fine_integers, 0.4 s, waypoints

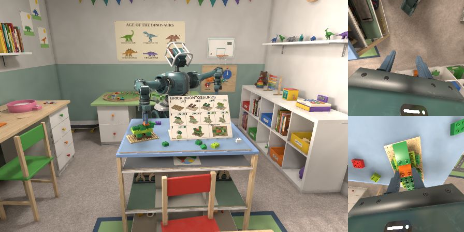R 402 -673 121, 1 -1 -100, 95 -32 1, 30. L 326 253 130, -1 -1 -100, -47 88 0, 54. Base. Camera 1473 -1458 584, -68 67 -31, 70 71 0
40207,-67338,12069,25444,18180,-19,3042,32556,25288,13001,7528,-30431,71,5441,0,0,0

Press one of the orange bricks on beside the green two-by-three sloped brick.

40180,-67474,12416,25565,18256,-92,0,32737,25099,13073,7525,-30415,13,5441,20,11,9
